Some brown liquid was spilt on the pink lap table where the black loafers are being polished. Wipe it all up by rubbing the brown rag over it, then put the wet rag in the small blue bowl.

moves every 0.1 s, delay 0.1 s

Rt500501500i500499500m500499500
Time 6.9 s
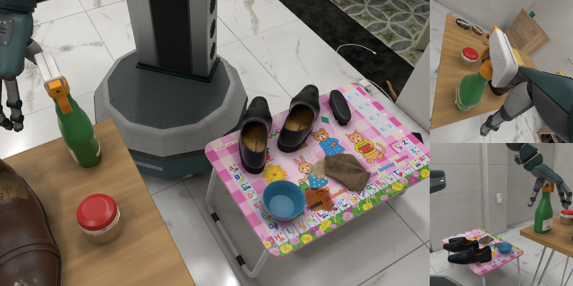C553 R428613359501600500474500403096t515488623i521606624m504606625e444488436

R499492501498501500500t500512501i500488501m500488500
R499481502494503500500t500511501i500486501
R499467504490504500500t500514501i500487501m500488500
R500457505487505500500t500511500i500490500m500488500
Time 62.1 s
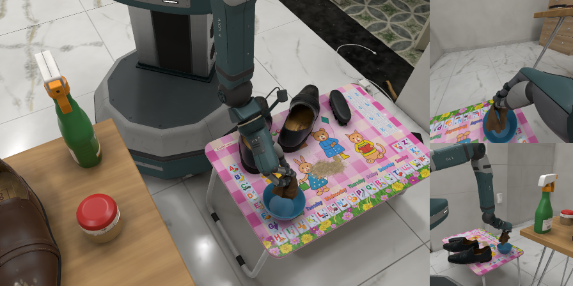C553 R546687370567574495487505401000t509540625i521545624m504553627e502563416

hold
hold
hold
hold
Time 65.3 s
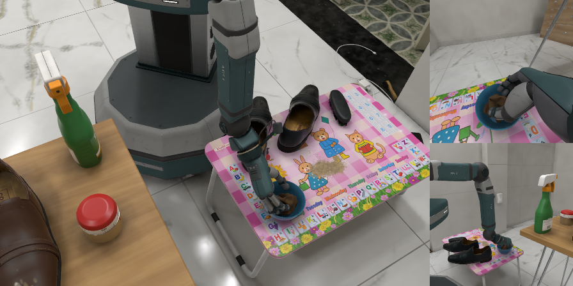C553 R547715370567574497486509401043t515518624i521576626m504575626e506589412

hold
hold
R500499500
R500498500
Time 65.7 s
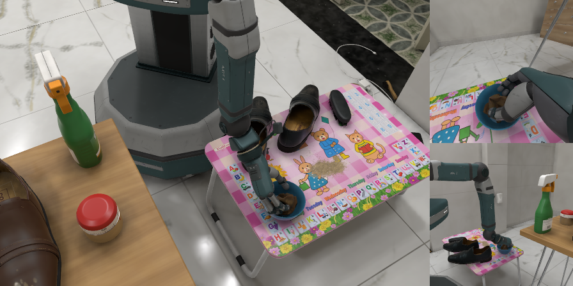C553 R547715370567574497486509401044t515518624i521576625m504576625e506589412

R500497500
R500495500
R500490500
R500484500
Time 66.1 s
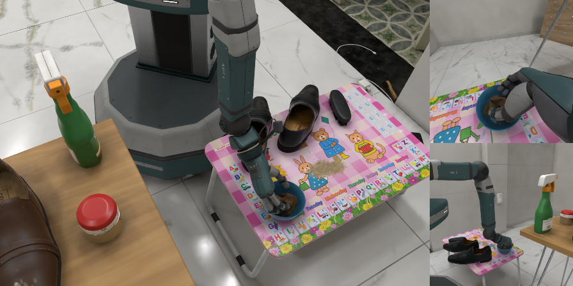C553 R547713370567574497486509401044t515518624i521576625m504576625e506588412

R499479501
R499476502
R498471504
R497466506
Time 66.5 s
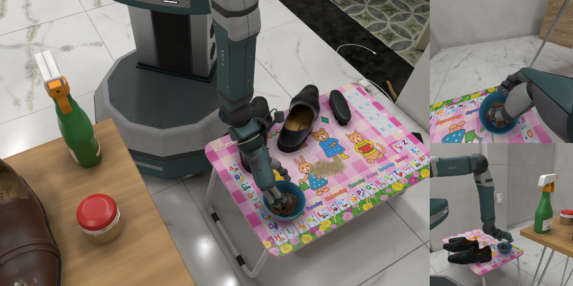C553 R547704371567574497486509401044t515518624i521576625m504576625e505579413

R497464507
R496466508
R497472507
R498480505
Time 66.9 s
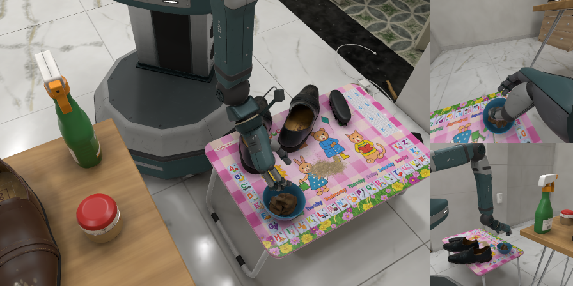C553 R545689374567574497486509401044t515518624i521576625m504576625e503564416

R500490503
hold
hold
hold
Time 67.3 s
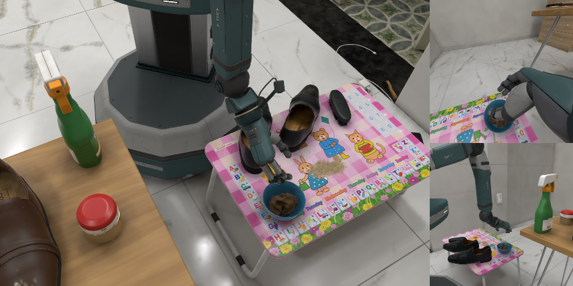C553 R544685375567574497486509401044t515518624i521576625m504576625e502559418

hold
hold
hold
hold
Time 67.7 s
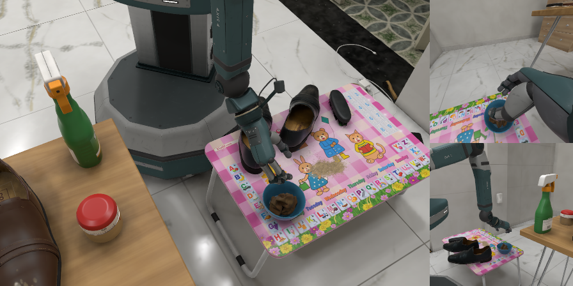C553 R545685375567574497486509401044t515518624i521576625m504576625e502559418

hold
hold
hold
hold
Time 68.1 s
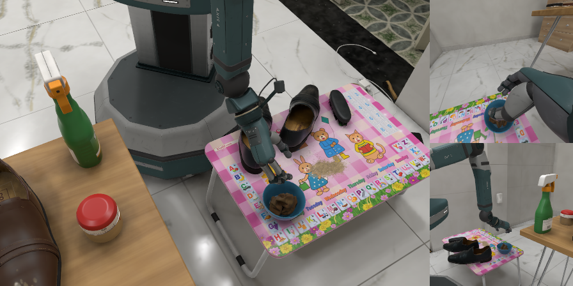C553 R545685375567574497486509401044t515518624i521576625m504576625e502559418

hold
hold
hold
hold
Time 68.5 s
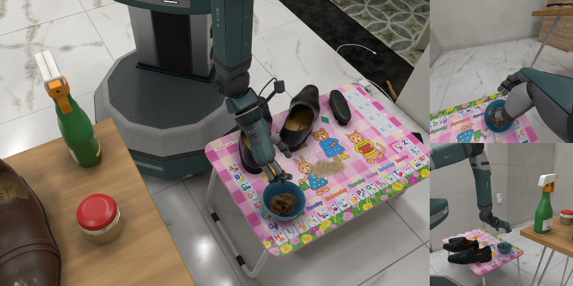C553 R545685375567574497486509401044t515518624i521576625m504576625e502559418

done
